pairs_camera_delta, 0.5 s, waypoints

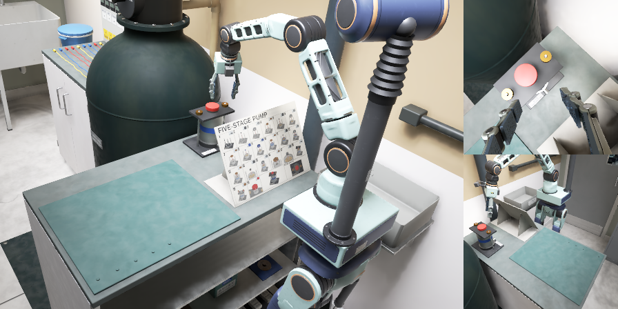R -34 -243 1634, -13 64 76, 98 -4 20, 73. Base. Camera 974, 8 -83 -55

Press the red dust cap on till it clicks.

done
